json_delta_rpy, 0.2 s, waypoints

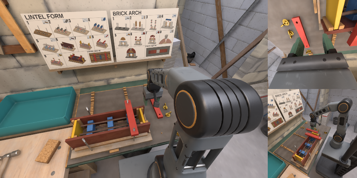R 406 -36 176, 0 1 -100, -1 100 1, 58. Base. Head -12 44. Camera 20 150 677, 70 -15 -69, -21 -98 0

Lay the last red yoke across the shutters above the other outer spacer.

{"arm": {"position": {"x": 29.2, "y": -44.9, "z": -27.0}, "rotation": {"roll": -0.6, "pitch": -0.4, "yaw": 0.0}}}
